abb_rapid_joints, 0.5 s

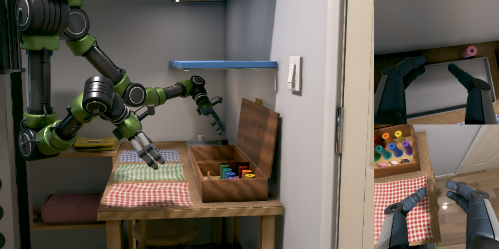R joints 50 -13 136 61 -115 63, 394 -358 145, 61 -4 -79, -8 -100 -1, 38, tips 0 -29 146, 12 27 146, -12 27 147. L joints 33 37 63 50 -107 45, 680 456 94, 50 -12 -86, -22 -98 1, 44, tips 0 31 146, 12 -30 147, -12 -30 146. Torso joints 578. Base. Camera 383 -1587 410, 7 99 -14, 100 -8 -1
T_ROB_R: MoveAbsJ [49.5,-12.9,135.9,61.2,-115.4,63.1], vmax, fine, tool0;
T_ROB_R: g_MoveTo 38.2;
T_ROB_R: Set_thumb [0.0,-28.6,145.8];
T_ROB_R: Set_index [11.5,26.6,146.4];
T_ROB_R: Set_middle [-11.5,27.0,146.9];
T_ROB_L: MoveAbsJ [33.4,37.3,62.5,50.4,-107.4,45.0], vmax, fine, tool0;
T_ROB_L: g_MoveTo 44.3;
T_ROB_L: Set_thumb [0.0,31.2,145.8];
T_ROB_L: Set_index [11.5,-30.2,146.7];
T_ROB_L: Set_middle [-11.5,-30.0,146.5];
Set_torso [578.3];
Set_base [0.0,0.0,0.0];

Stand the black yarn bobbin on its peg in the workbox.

T_ROB_R: Set_index [11.5,27.2,146.3];
T_ROB_R: Set_middle [-11.5,27.5,146.9];
T_ROB_L: MoveAbsJ [35.8,45.1,47.8,48.0,-104.0,39.3], vmax, fine, tool0;
T_ROB_L: g_MoveTo 43.9;
T_ROB_L: Set_thumb [0.0,31.3,145.7];
T_ROB_L: Set_index [11.5,-30.3,146.6];
T_ROB_L: Set_middle [-11.5,-29.5,146.4];
Set_base [0.0,0.1,0.0];
